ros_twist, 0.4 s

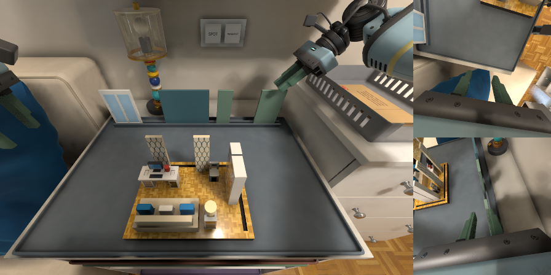R 660 -227 180, -1 64 -76, 100 1 0, 26. L 431 358 197, 1 0 -100, -100 0 -1, 45. Base. Head 0 45. Camera 224 0 390, 71 0 -71, 0 -100 0

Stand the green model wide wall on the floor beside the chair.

right_twist: {linear: {x: 0.025, y: 0.009, z: -0.005}, angular: {x: 0.01, y: 0.01, z: -0.01}}
right_gripper: {position: 0.026}
left_twist: {linear: {x: 0.000, y: 0.000, z: 0.000}, angular: {x: 0.00, y: 0.00, z: 0.00}}
left_gripper: {position: 0.045}
cmd_vel: {linear: {x: 0.000, y: 0.000}, angular: {z: 0.000}}
head: {pan: 0.00, tilt: 0.00}
